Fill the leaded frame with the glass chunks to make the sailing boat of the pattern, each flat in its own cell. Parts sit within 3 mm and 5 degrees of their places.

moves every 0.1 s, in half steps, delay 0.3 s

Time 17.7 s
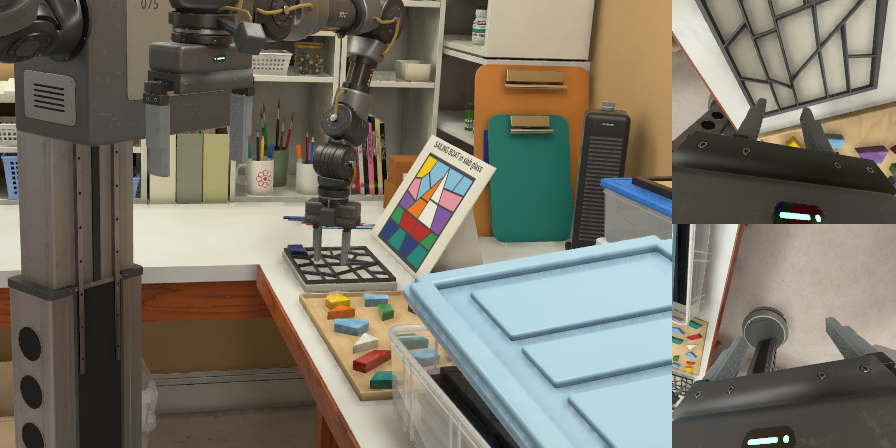C514 R464548511500600500442500419110e403467514 L502647754500600500595500469048e518519776

L558500372500542500500
L556500373501542502500
L556502376501542502500
L556502373502542499500
L556502373502544499500
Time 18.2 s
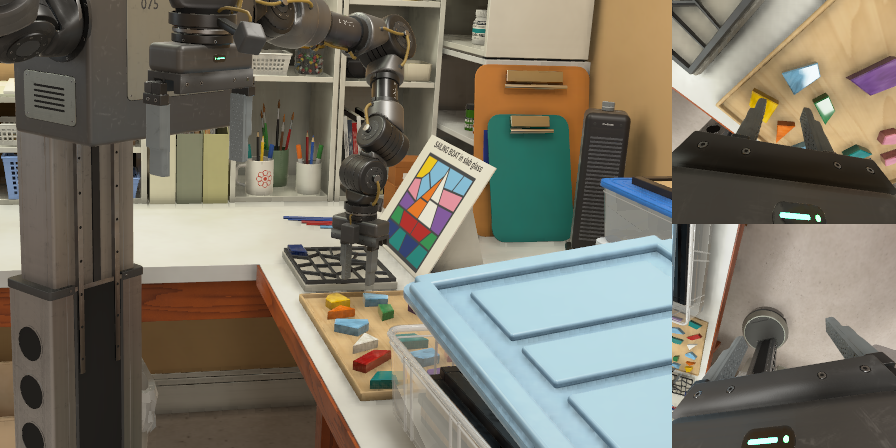C514 R464548511500600500442500419110e403467514 L516647722500600499577499437048e524534769

L555500374502542499500e556558386
L551504383501540502500e550544388
L545508395500536500500
L531514428500524500500
L518516458502514499500
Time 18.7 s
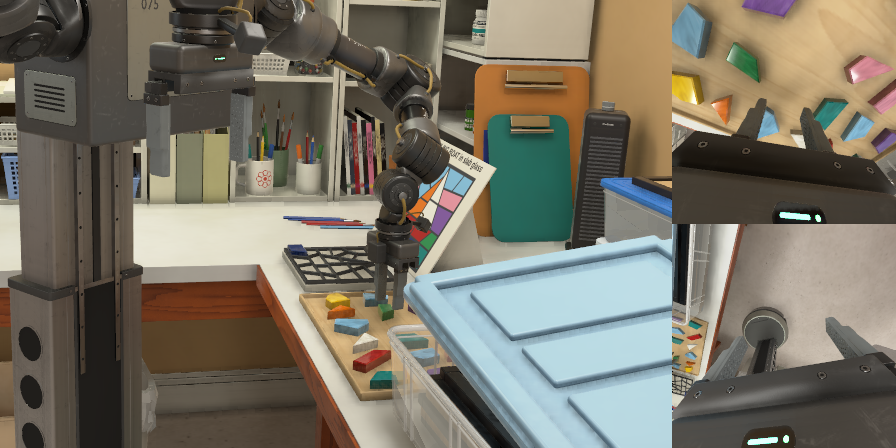C514 R464548511500600500442500419110e403467514 L531648688500600499546499411048e539554741

L506514485
hold
hold
hold
hold
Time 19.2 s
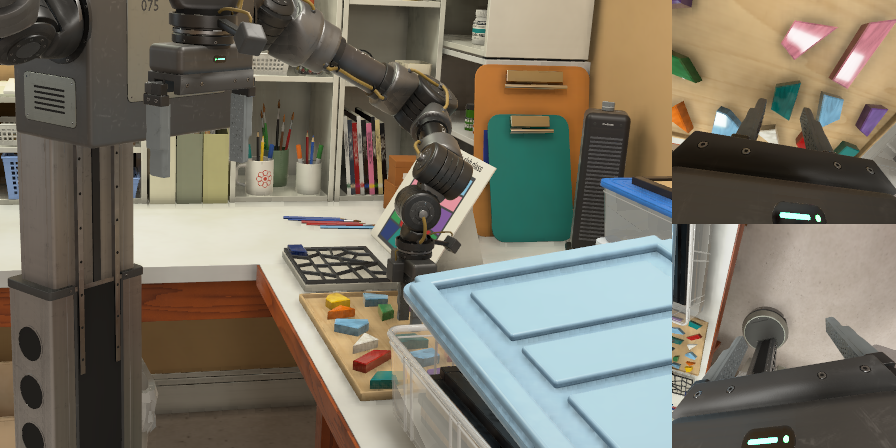C514 R464548511500600500442500419110e403467514 L537651674500600501532501405048e542559730

L500516503
L500530503
L500534503
L500526500
L500516500
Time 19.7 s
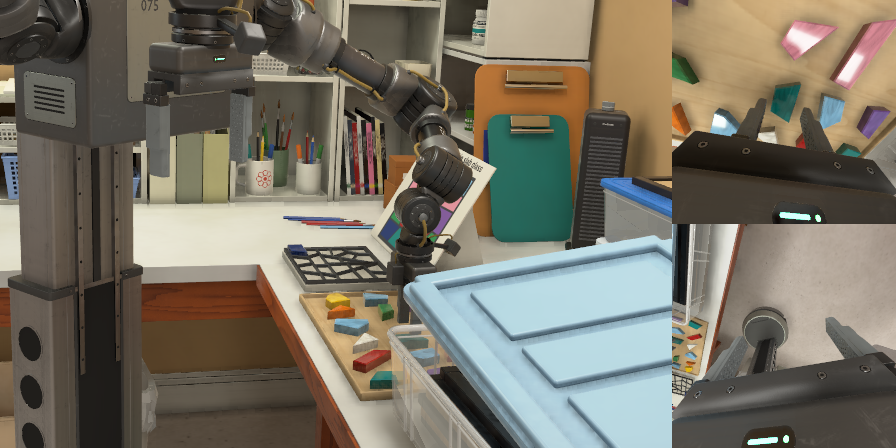C514 R464548511500600500442500419110e403467514 L537653675500600501532501405048e542559730

L499508498498500501460
L500502500498500501460
L500500500500500500460
L500500500499500498466
L500498500
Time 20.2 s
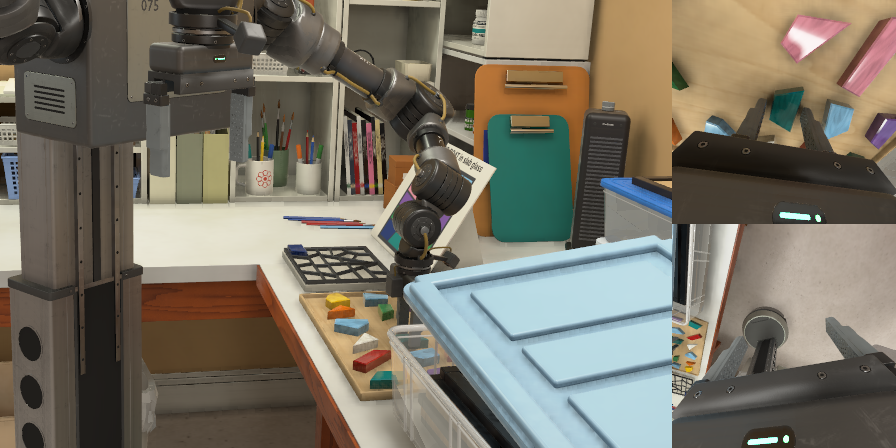C514 R464548511500600500442500419110e403467514 L537658674499600500532500405042e540562730

L500490500500500500500
L500478500
L498456501
L496438508500502500500
L488444527500512500500
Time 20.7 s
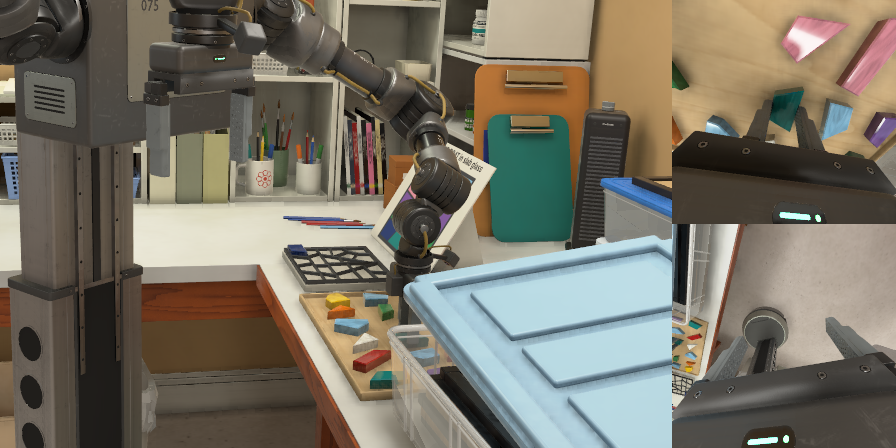C514 R464548511500600500442500419110e403467514 L537656675500600500532500405033e541561730

L473464554500522500500
L457484589500536500500
L445494616500548500500
L439500630501554502500
L437500634500556500500
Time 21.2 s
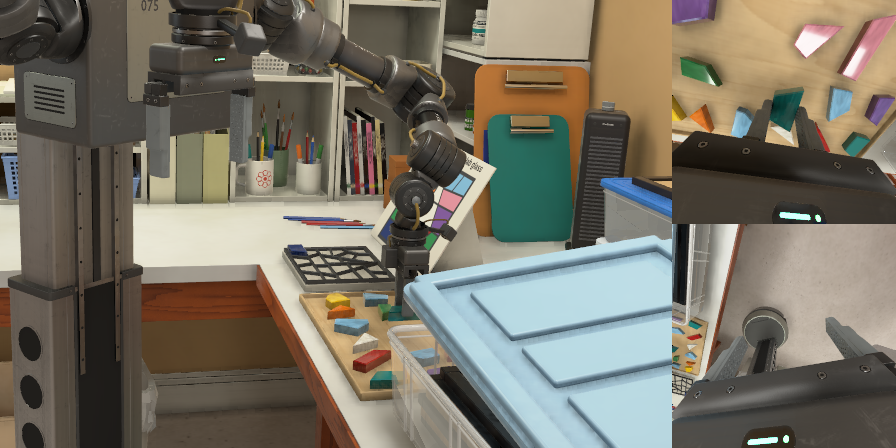C514 R464548511500600500442500419110e403467514 L534645682500600500522500402033e541555736

L437498634500556500500
L437498632500556500500
L437498632498556501500
L437498632498556501500
L439498633500556500500
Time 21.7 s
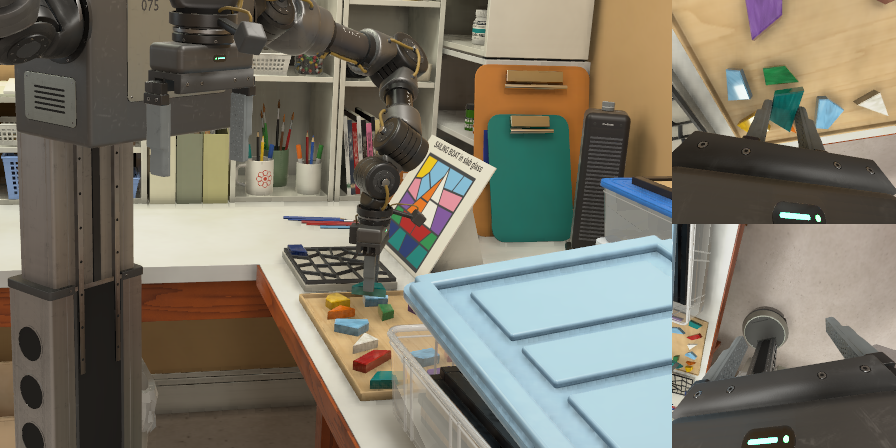C514 R464548511500600500442500419110e403467514 L519645714500600500475500403033e529541762

L439500633499556498500
L439500633499556498500
L440498632499556498500
L439498633500558500500
L439500630500556500500
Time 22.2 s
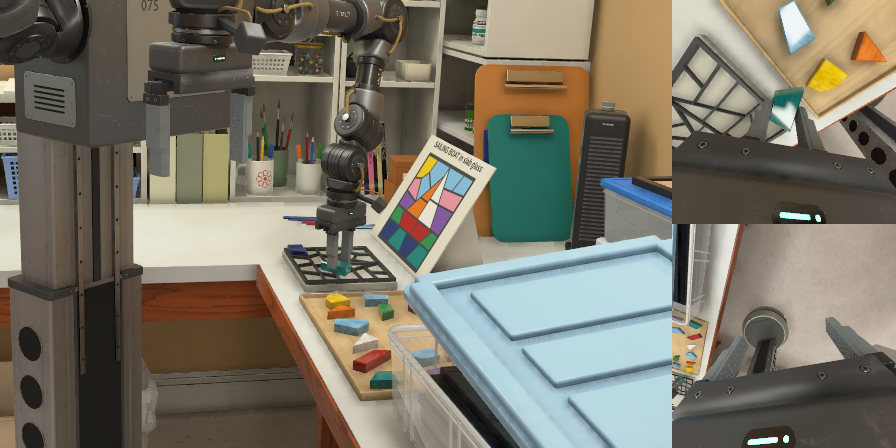C514 R464548511500600500442500419110e403467514 L503645747500600500433500425033e519521776

L443504622500552500500
L451508606500546500500
L463512574500532500500
L479512541500518500500
L492510516502508499500
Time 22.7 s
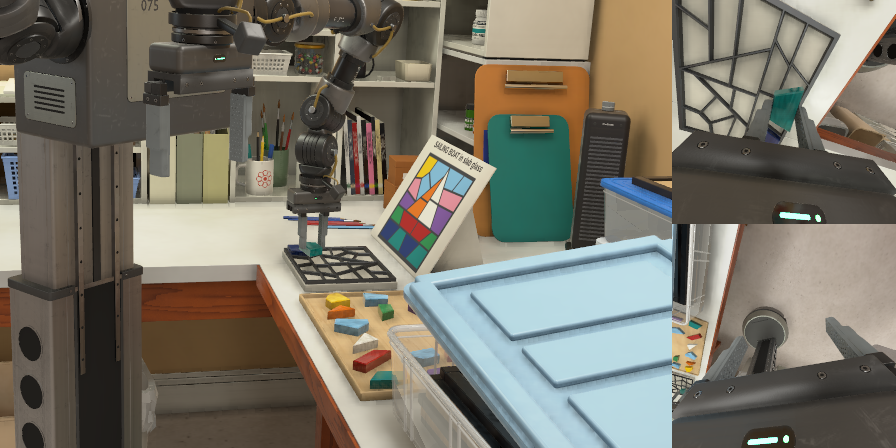C514 R464548511500600500442500419110e403467514 L488646779500600500407499464033e516518778

L498506504
hold
hold
hold
L500512500
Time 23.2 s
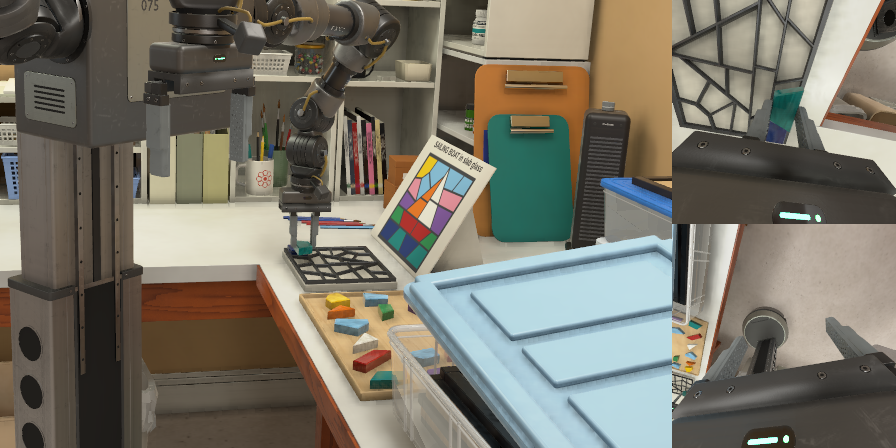C514 R464548511500600500442500419110e403467514 L484648787500600500403500476033e515524778

L499524498
L499530498
L500524500
L500516500
L499510498
L499506498
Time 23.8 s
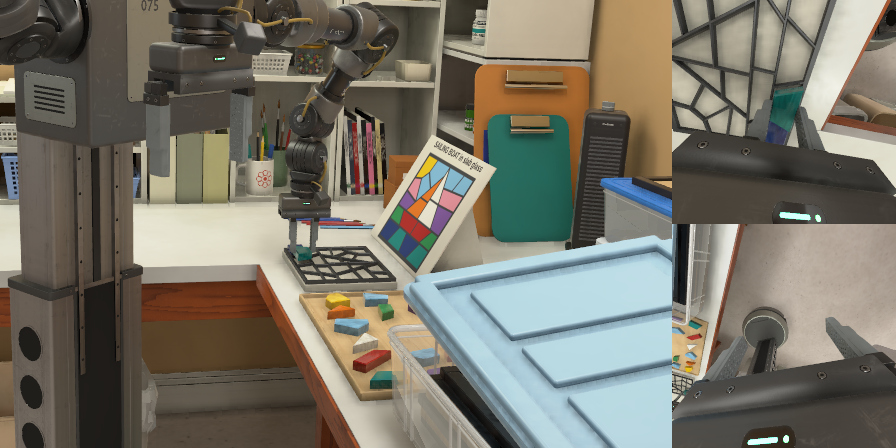C514 R464548511500600500442500419110e403467514 L484652787500600500403500476033e514528778

L500504500501500502510
L500502500500500500507
hold
L500500500500500500500
hold
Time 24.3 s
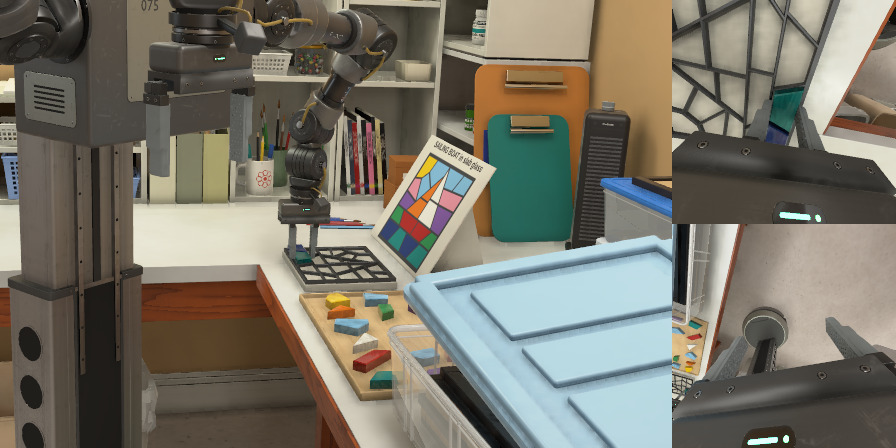C514 R464548511500600500442500419110e403467514 L484655787500600501403500476033e514530778

hold
hold
hold
hold
L498490501
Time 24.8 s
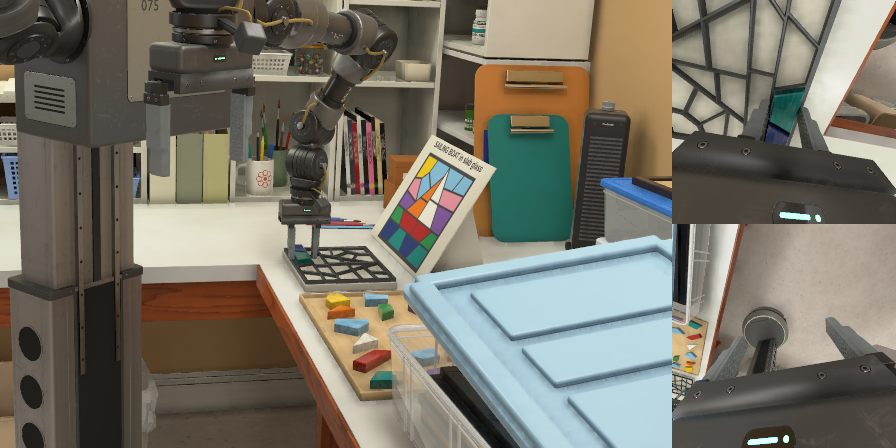C514 R464548511500600500442500419110e403467514 L484655787500600501403500476040e514530778

L500478500
L507464492500498500500
L518462481500496500508
L541474455500490500500
L563490431500482500500
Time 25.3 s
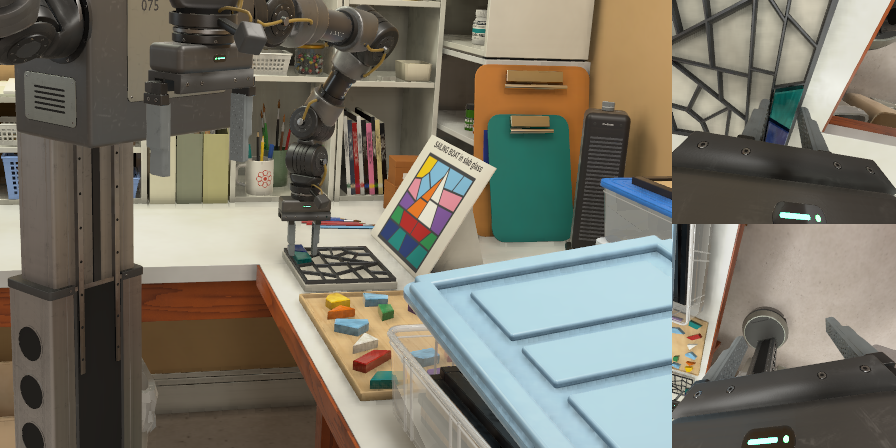C514 R464548511500600500442500419110e403467514 L484652787500600501403500476040e514529778

L584498410500478500500
L591500402500476500500
L596500398500476500500
L596500398500474500500
L597498397500474500500
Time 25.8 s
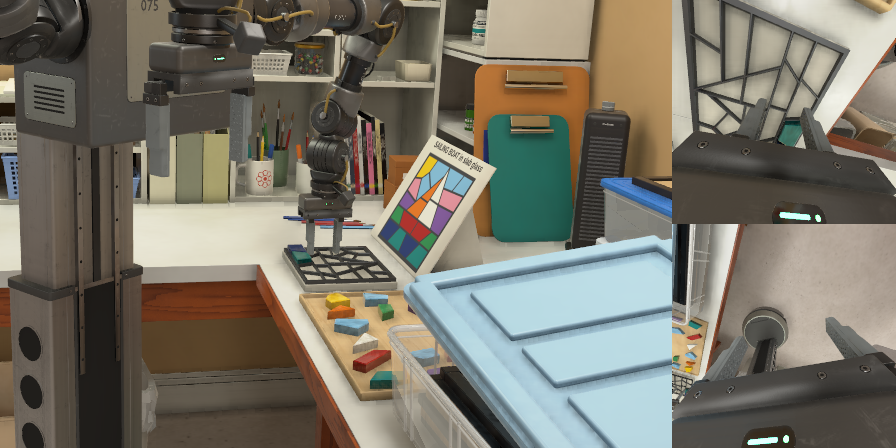C514 R464548511500600500442500419110e403467514 L498648772500600501407500463048e517518777

L593498398498476501500
L596500398500476500500
L595500401500476500500
L596500398500474500500e536562462
L594500400501474502500
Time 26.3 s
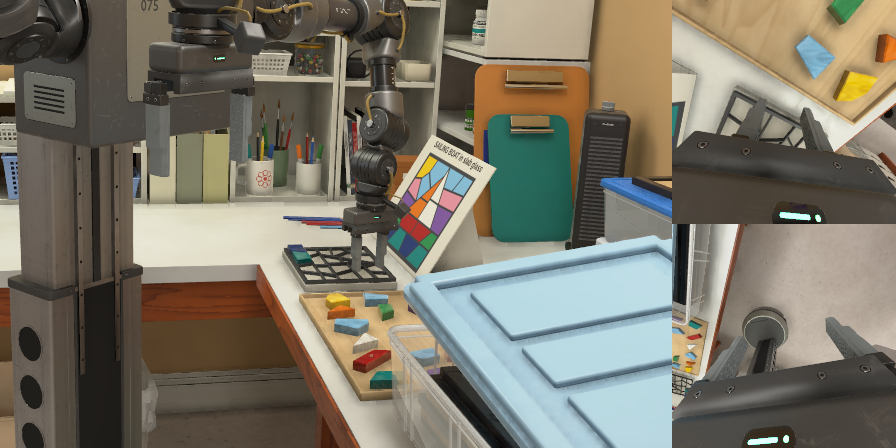C514 R464548511500600500442500419110e403467514 L522647746500600500417500444048e520520775

L599500393500474500500
L598500394500476500500
L595502397502476499500
L595500397502474499500
L595500397500474500500
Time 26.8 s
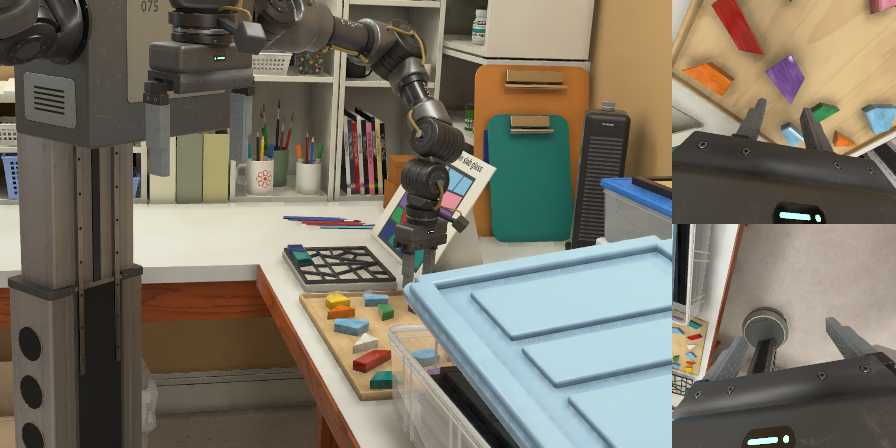C514 R464548511500600500442500419110e403467514 L546647721500600500432499427048e528535765

L593500401500476500500
L588504404500478500500
L578510415502480499500
L555514440502486499500
L531516468502492499500
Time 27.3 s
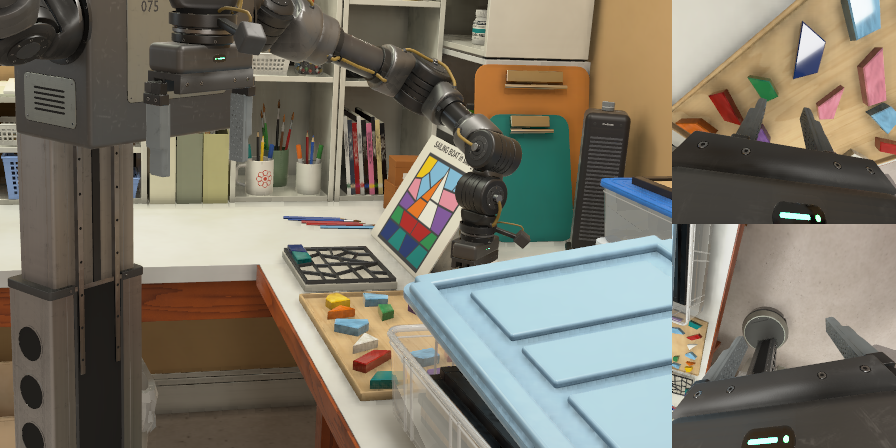C514 R464548511500600500442500419110e403467514 L570648695500600499449499414048e541549743

L513512490
L504508499
hold
L498502501
hold
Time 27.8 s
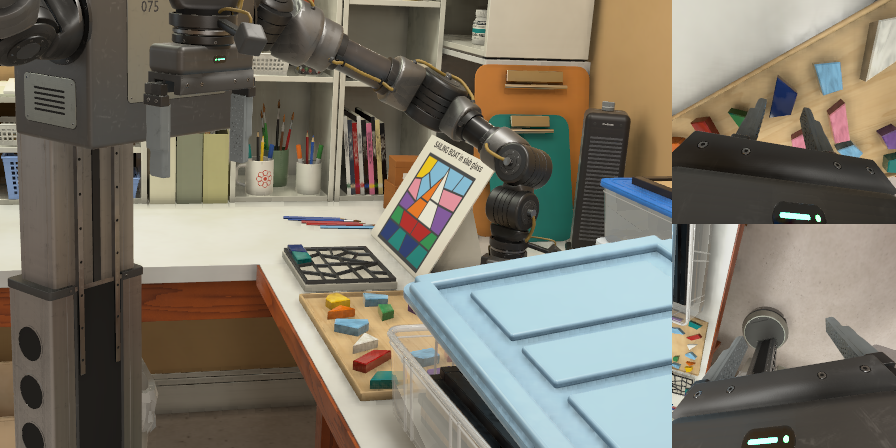C514 R464548511500600500442500419110e403467514 L580651684499600500457500410048e546554726

hold
hold
hold
L500516500
L500530500
L498534501
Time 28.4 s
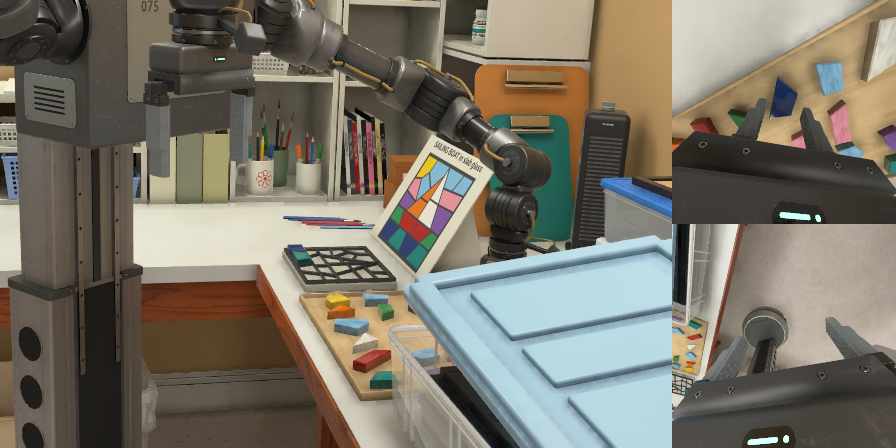C514 R464548511500600500442500419110e403467514 L580651684500600500457500410048e546554725

L500524500
L500516500
L500508500499500498460
L500502500499500498460
L500500500500500500460
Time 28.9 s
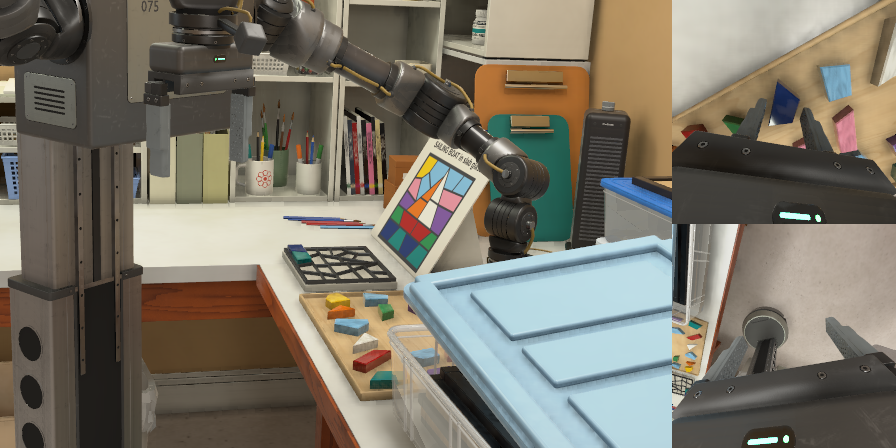C514 R464548511500600500442500419110e403467514 L580657684500600500457500410048e545557723

L500500500500500500466
L500498500
L500490500
L500478500
L498454501
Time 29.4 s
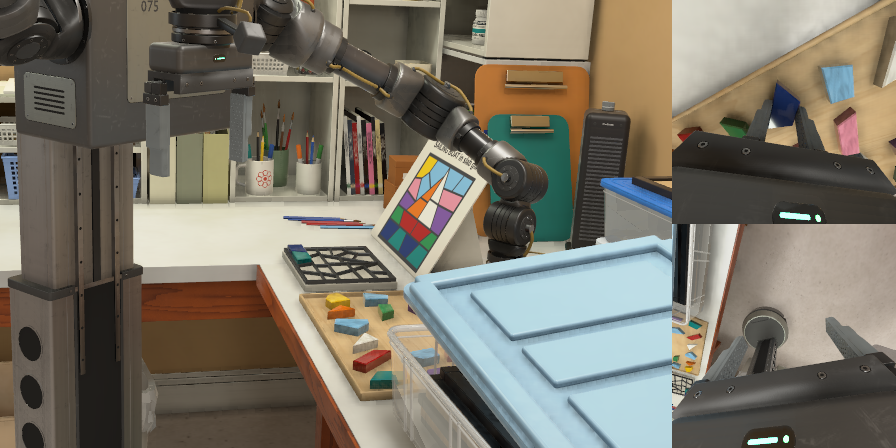C514 R464548511500600500442500419110e403467514 L580658684500600500457500410034e545558723

L494438505
L477442523500506500500
L455464543501512502500
L425484570501520502500
L407494589498526501500
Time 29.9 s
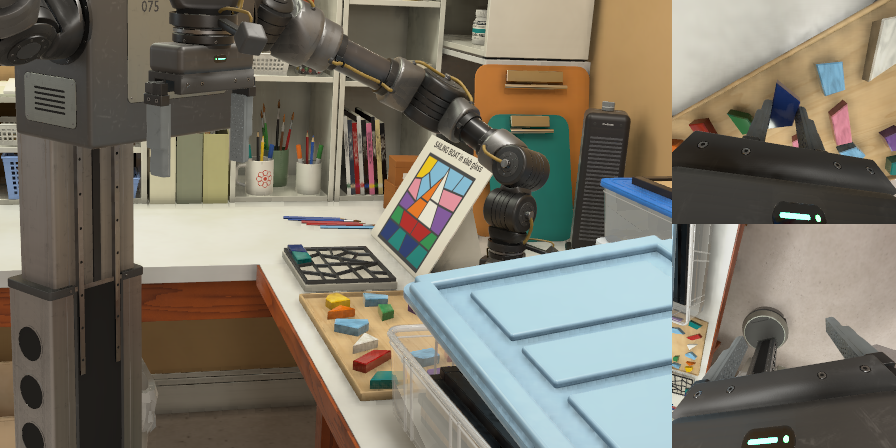C514 R464548511500600500442500419110e403467514 L580650685501600500457500410033e546554727

L394500602498530501500
L389500605498530501500
L389500605498530501500
L389498605498530501500
L388500604501530502500
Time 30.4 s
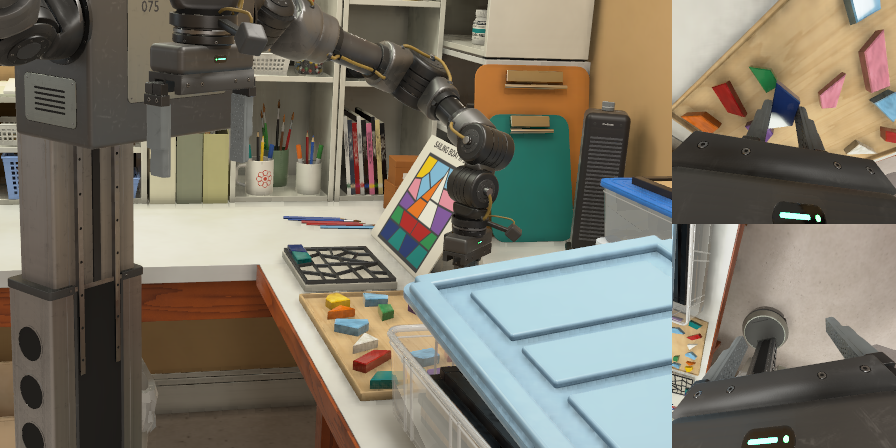C514 R464548511500600500442500419110e403467514 L559645704501600500439500420033e535543754

L391500604501528502500
L389500605500528500500
L391498607498530501500
L389498605498530501500
L393498603500530500500
